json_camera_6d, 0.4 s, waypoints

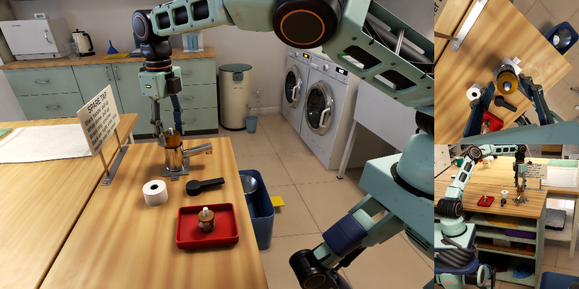R -134 -31 674, 5 86 50, 51 -45 73, 67. Base. Camera 1206, -4 -86 -50
{"arm": {"position": [-0.134, -0.031, 0.674], "rotation": [-0.859, -0.215, 0.464, 0.509, -0.454, 0.732], "gripper": 0.067}, "base": [0.000, 0.000, 0.000]}

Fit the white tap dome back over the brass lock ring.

{"arm": {"position": [-0.134, -0.044, 0.665], "rotation": [-0.864, -0.217, 0.455, 0.502, -0.456, 0.735], "gripper": 0.072}, "base": [0.000, 0.000, 0.000]}
